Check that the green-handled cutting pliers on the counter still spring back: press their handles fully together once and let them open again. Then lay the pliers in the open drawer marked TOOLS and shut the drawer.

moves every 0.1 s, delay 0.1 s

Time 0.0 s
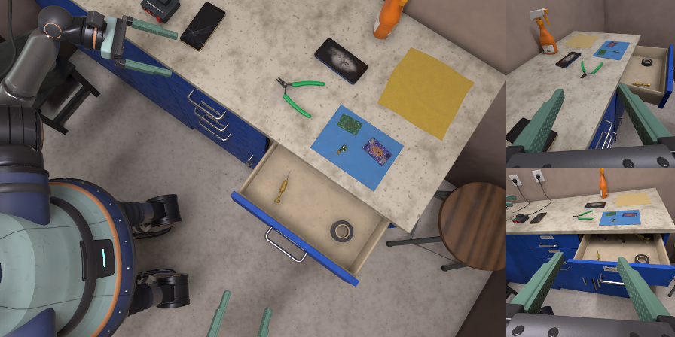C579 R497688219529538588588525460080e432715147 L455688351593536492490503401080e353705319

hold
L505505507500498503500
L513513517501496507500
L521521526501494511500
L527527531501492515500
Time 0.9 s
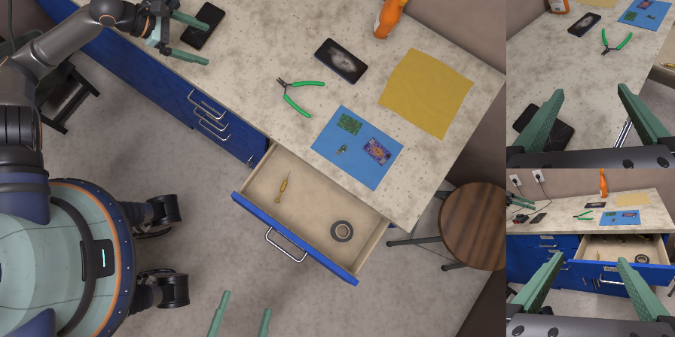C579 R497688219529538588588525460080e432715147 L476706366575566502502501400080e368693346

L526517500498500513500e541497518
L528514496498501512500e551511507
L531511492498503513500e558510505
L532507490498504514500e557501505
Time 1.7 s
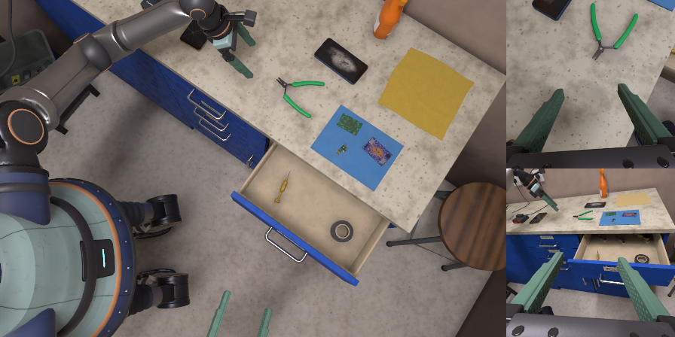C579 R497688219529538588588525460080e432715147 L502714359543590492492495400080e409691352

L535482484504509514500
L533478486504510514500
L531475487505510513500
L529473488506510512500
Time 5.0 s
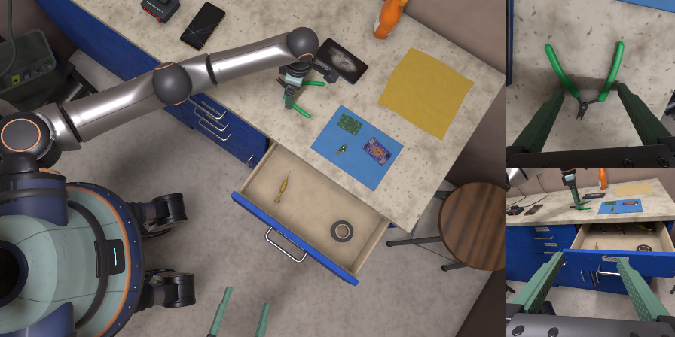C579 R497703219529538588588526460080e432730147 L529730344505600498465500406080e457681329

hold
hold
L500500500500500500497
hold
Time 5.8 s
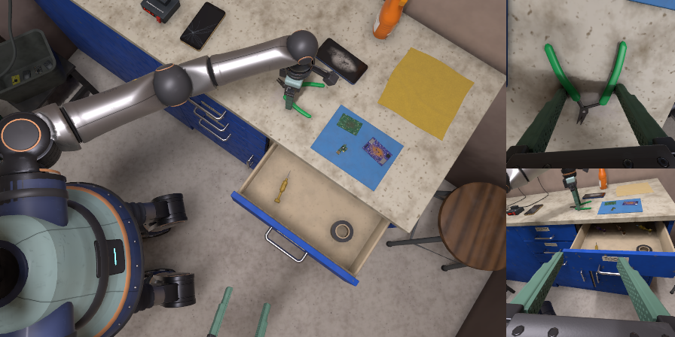C579 R497703219529538588588526460080e431730147 L529732344505600498465500406071e457681329

L500500500500500500497
hold
L500500500500500500497
hold
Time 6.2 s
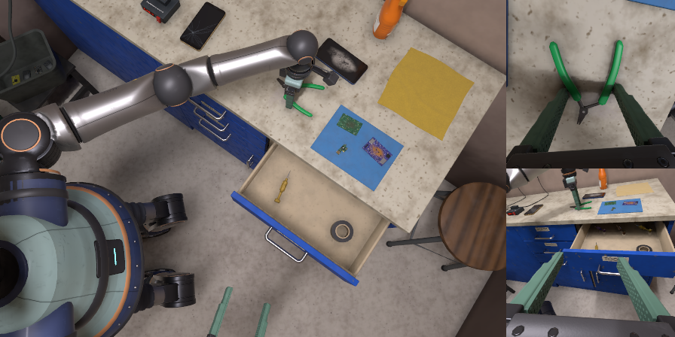C579 R497703219529538588588526460080e431730147 L529732344505600498465500406066e457681329

L500500500500500500497
hold
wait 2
L500500500500500500516
hold
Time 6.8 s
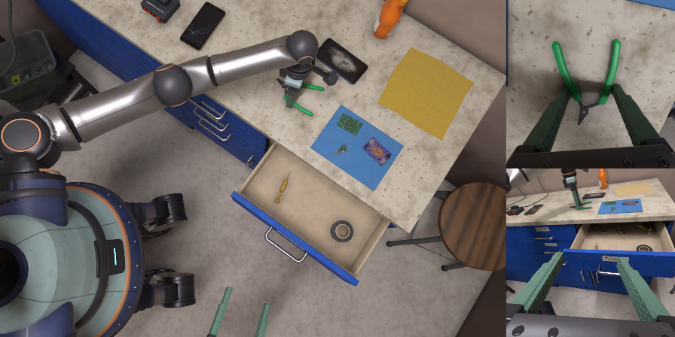C579 R497703219529538588588526460080e431730147 L529732344505600498465500406064e457681329

hold
hold
hold
hold
L501490501500499498500
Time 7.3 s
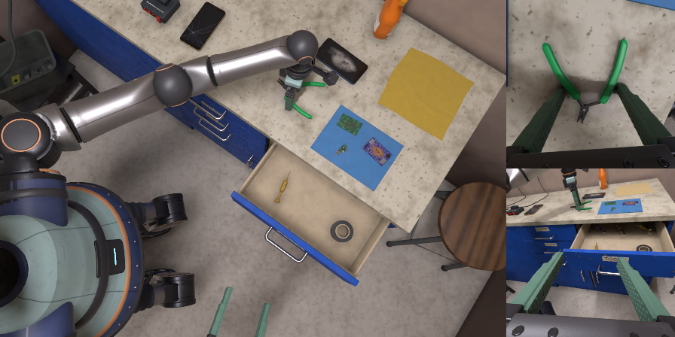C579 R497703219529538588588526460080e431730147 L529732344505600498465500406080e457681329

L502481501500497495500
L505485502499494491500
L507493503498492488491
L508497504498491486500
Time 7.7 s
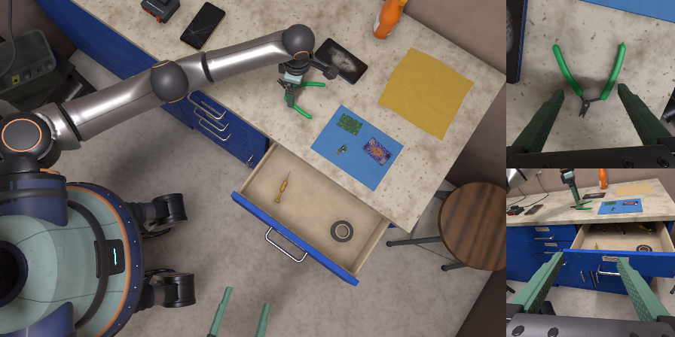C579 R497703219529538588588525460080e431730147 L530727344512599498469502405080e454683332

L508498504498491486485
L509499505498491486500
L509499505498491485493
L508499504498491485500
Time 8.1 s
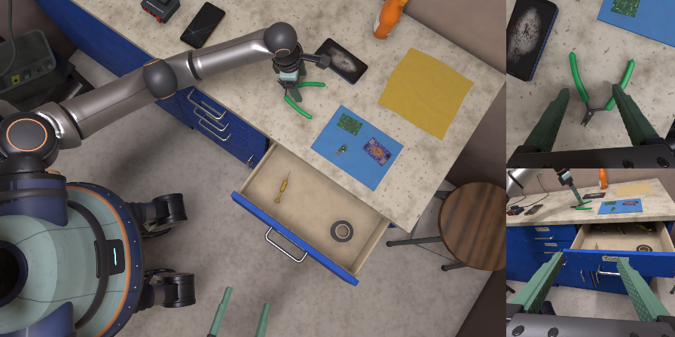C579 R497703219529538588588526460080e431730147 L534725346533594498484504401064e447692337

L508499504498491486493e485522500
L509499503498491486500e490528489
L508501503498492486493e493531481
L506505504499493488500e493527482
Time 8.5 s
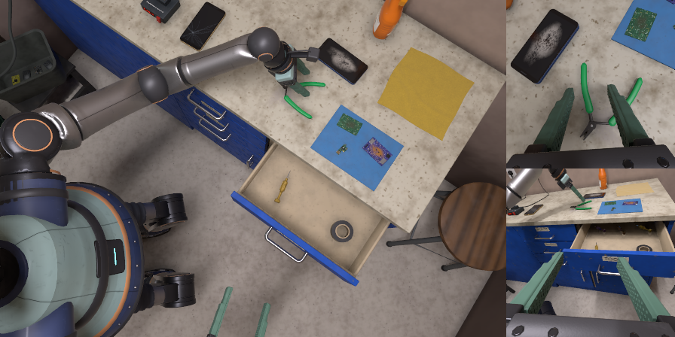C579 R497703219529538588588526460080e432730147 L537725348553585501499502400049e440702337

L504509504500494491496e493520485
L502513502e497515486
L501514500500499499500e500510487
L501510499e500506492
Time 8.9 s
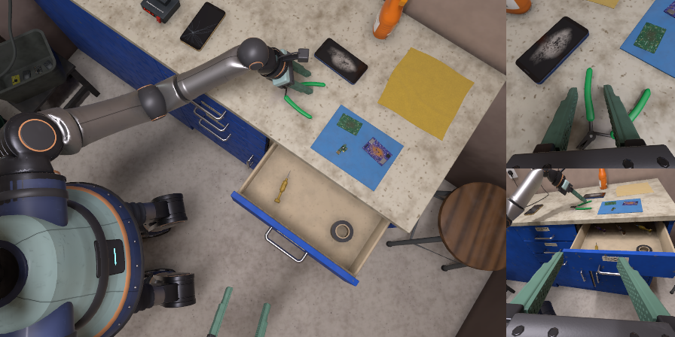C579 R497703219529538588588525460080e432730147 L539728350564577505508500400038e438712330

Le500502497
hold
L500500500500500500462
hold
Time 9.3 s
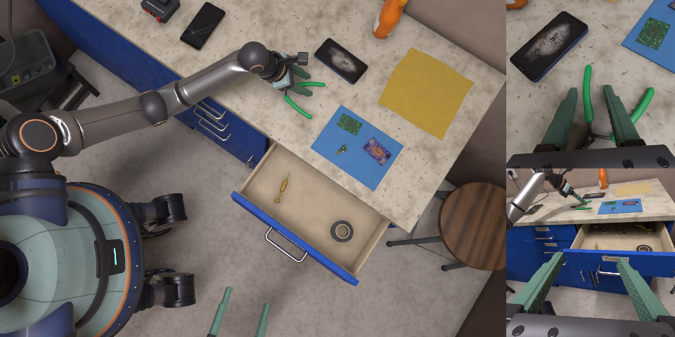C579 R497703219529538588588526460080e432730147 L539731350564577505508500400038e438713328

hold
hold
hold
hold
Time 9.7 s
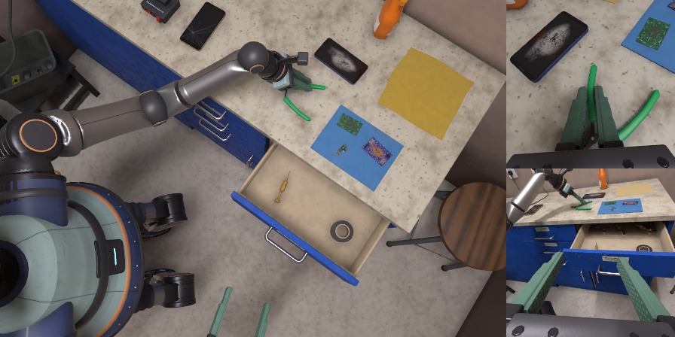C579 R497703219529538588588525460080e432730147 L539731350564577505508500400011e438713328

L500498500
L500487500e507497494
L500475500e514495489
L500473499e515493488
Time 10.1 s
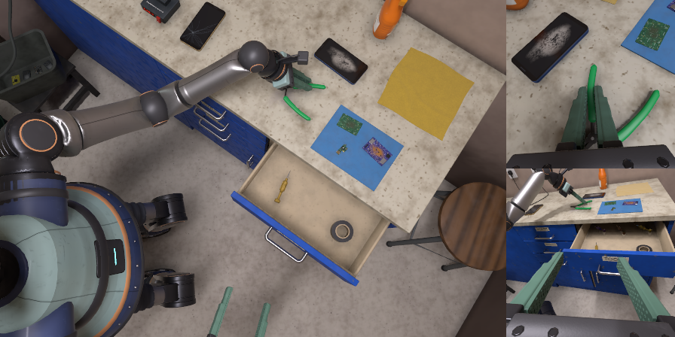C579 R497703219529538588588525460080e431730147 L539727350564577505508500400010e441712325

L500478500e513493490
L500487500e508495494
hold
hold
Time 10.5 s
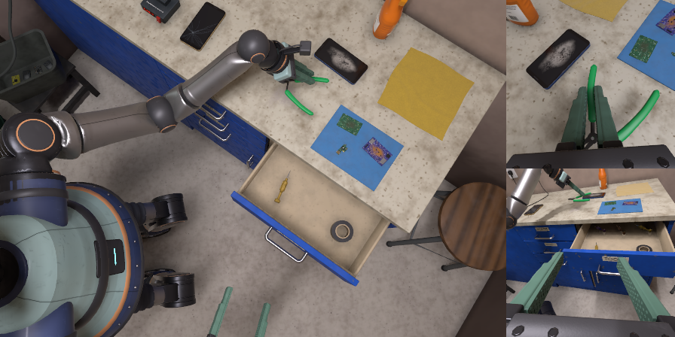C579 R497703219529538588588525460080e431730147 L539720350564577505508500400010e445710323

hold
L502500485500502500500e505504487
L504500470500505500500e510506472
L506500458500506500500e512506462
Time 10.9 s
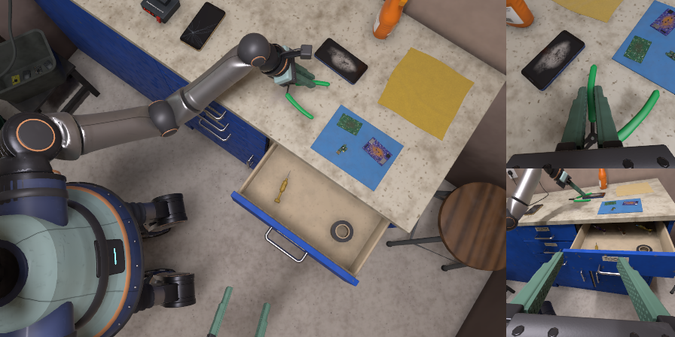C579 R497703219529538588588526460080e431730147 L539720345564577504506500400010e445711320

L506500452500507500500e509505462
L506500448500508500500
L507500448500508500500
L507500448500508500500e504501469
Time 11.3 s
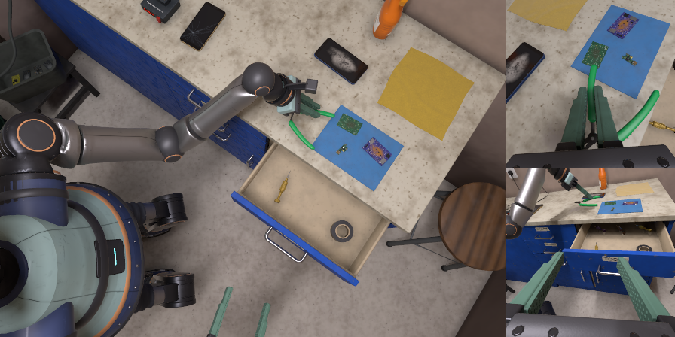C579 R497703219529538588588525460080e432730147 L542720324564576497495500400010e449714305

L506500449500508500500e504499468
L506500448500508500500
L506500448500508500500
L506500447499508500500e501498481
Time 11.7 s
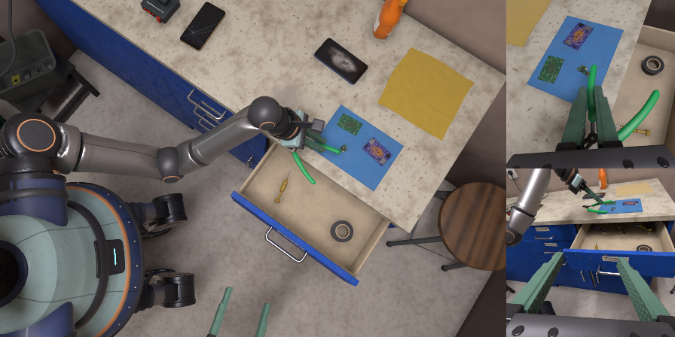C579 R497703219529538588588525460080e431730147 L545720302564576489483500401010e450714292

L506501448499508500500e501498488
L506506450500508500500e500500496
L505513456500507500500e498503502
L503526470499505500500e494508511
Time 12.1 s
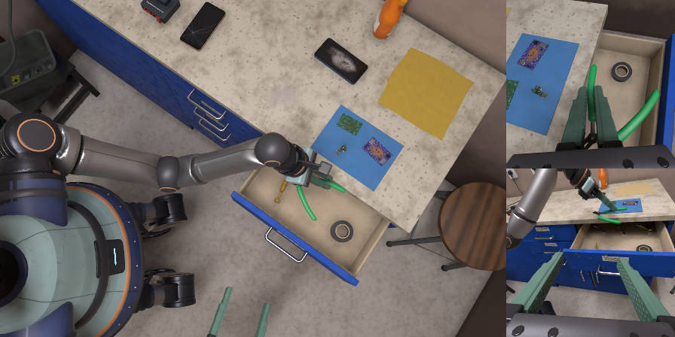C579 R497703219529538588588526460080e431730147 L547722277562577481470501405010e450714287

L501537483499503500500e491512518
L500542493e489513517
L500542499e488512512
L499543501e489510510
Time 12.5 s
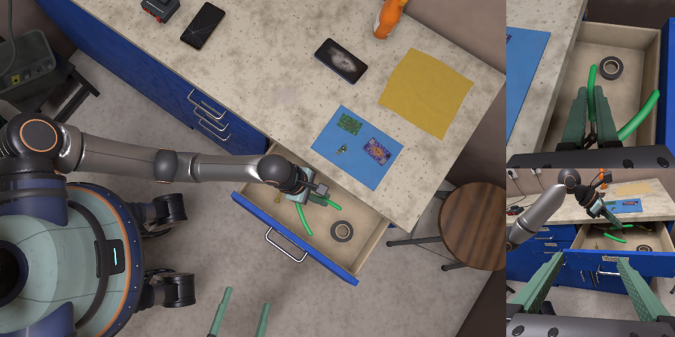C579 R497703219529538588588526460080e432730147 L548737272561576479468500405010e447718292

L499542501e490509506
L499542501
L499539500
L500530500e496503503
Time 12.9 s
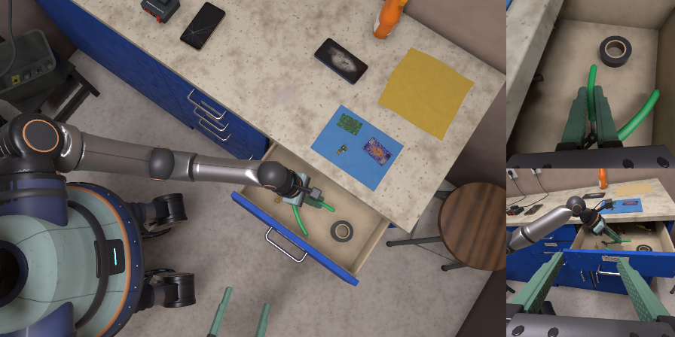C579 R497703219529538588588526460080e431730147 L548756272561576479468500405010e442722294

L500522501e499501505
L500511501
L499504500500500501522
hold
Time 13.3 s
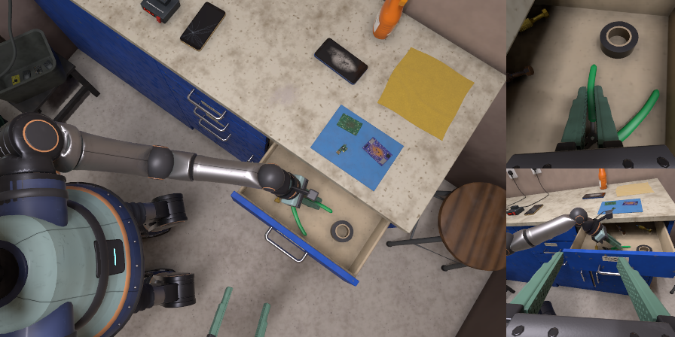C579 R497703219529538588588525460080e431730147 L548763272561576479468500405011e441723295

L499503501501500501500
L499502500
hold
hold
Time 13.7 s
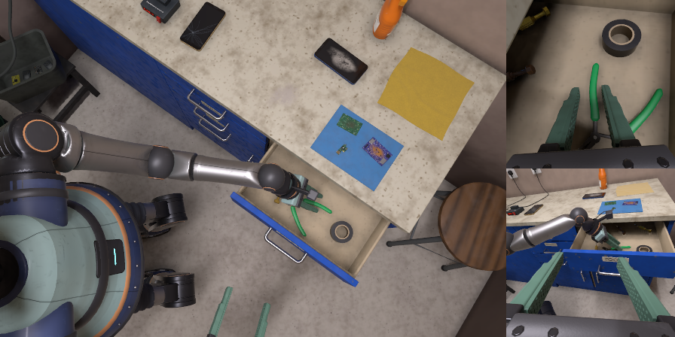C579 R497703219529538588588525460080e431730147 L548763272561576480468500405032e441723295

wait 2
R500512510496501500500 L499487499
R500525520491502501500 L499470499
R499534527488503501500 L500455500
R499539531486503501500 L499448500
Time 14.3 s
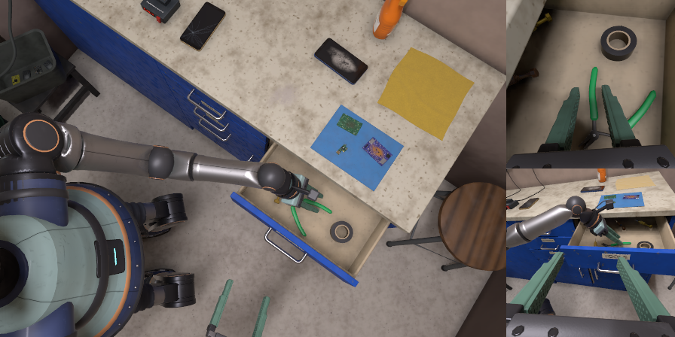C579 R497709223530543585587523458080e432730148 L548757272561577480468500405032e441722295

R499540532485503501500e505506520 L498447500e511491493
R499542532485504501500e505507525 L498446502500500500503e513489490
R498542532485504501500e505507527 L495448508e512489489
R498541532485504500500e507506529 L492454518500499500508e510490491
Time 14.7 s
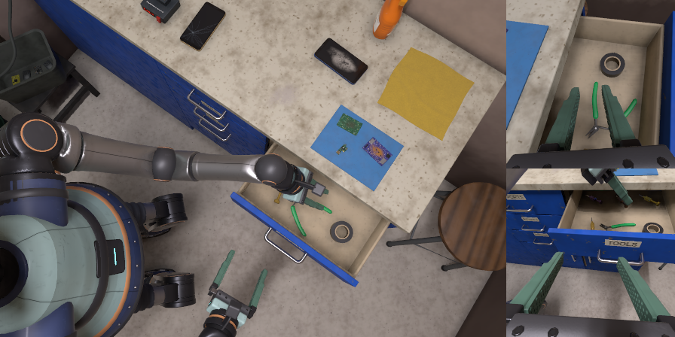C579 R497726237533561572585515449080e434733156 L547734273561576479468500405035e446718293

R499541532485503501500e507504531 L487465530500498500500e505495495
R500538531486503501500 L483476540500498500508e500500505
R504532530489503500500e511499527 L480484546500498500500e496504516
R509524527494502500500e519494516 L480488548500498499509e495504522
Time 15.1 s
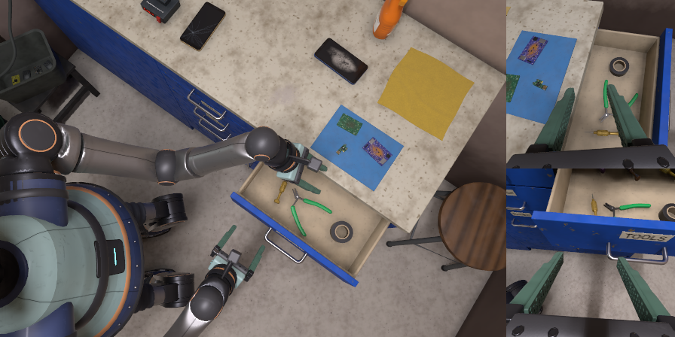C579 R497744251535576555582504443080e437735170 L541718285562576481470500405051e448716292

R514517524e525490507 L480488549500497499500e495503524
R516512522500500500500e522490509 L480488548499497500508e496501524
R519507525e520490515 L480488549500498500500e497499525
R521504530502500499500e522488517 L480488548500498500512e497497525
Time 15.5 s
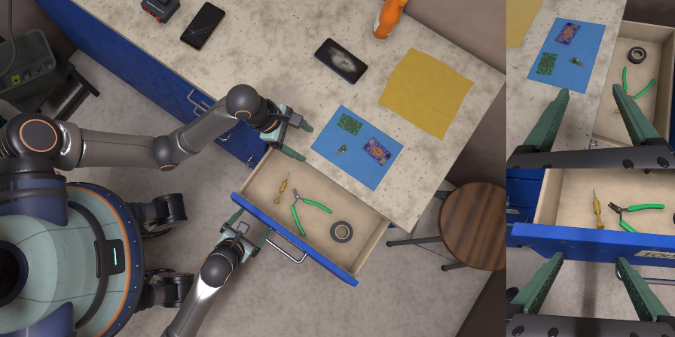C579 R503753264536579550581500441080e448730178 L531712309564575483474500403068e445718305

R524502533503500498500e521487521 L481489547500498500500e496496525
R524501533503500498500e520485523 L482489544500498499500
R525500534503500498500e521483523 L485491535500498499500
R525499534503500498500e518482526 L490494525
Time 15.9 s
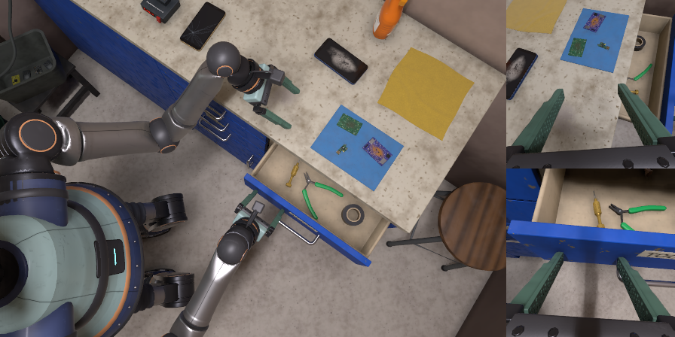C579 R512754276538576552581500441080e455725185 L523707327565574485476500403080e444716312

R524499534503500498500e517479526 L495497513500499500500
R524499534503500498500e519474526
R524499533503500498500e519471527
R522500530503500498500e515470528
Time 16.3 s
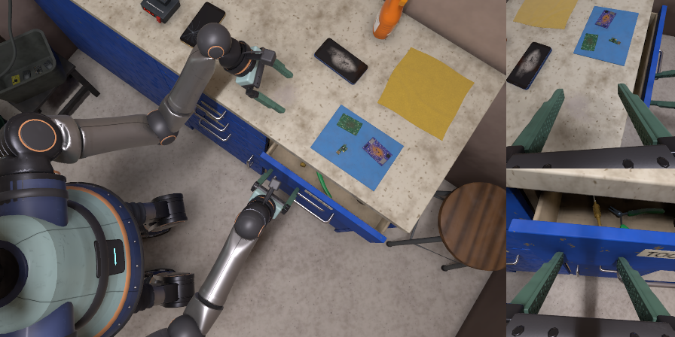C579 R523754291540573555581500441080e464715197 L520706334566574485478500402080e443715316

R518500524e510473525
R512499516e505479520
R509500512e502482518 L500500500
R507499510500500499500e500486515
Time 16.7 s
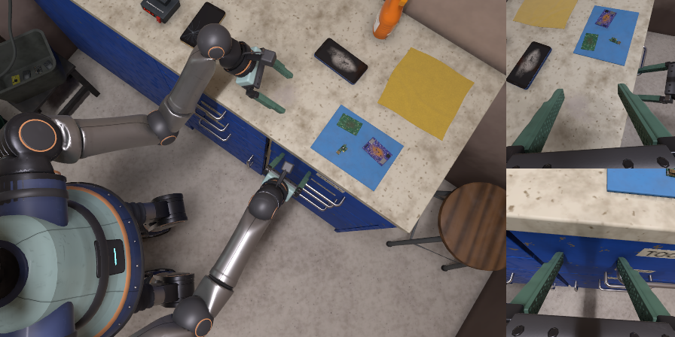C579 R531754302541571557581501441080e469704208 L521706334566574486478500402080e443716316

R505499507e499493509
Re498496507
hold
hold
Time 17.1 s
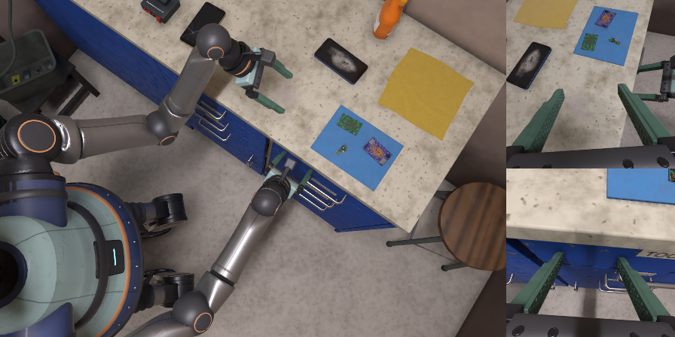C579 R532754303540572556581500442080e469701210 L520705334566574486478501402080e443715316

hold
hold
L502503502
hold
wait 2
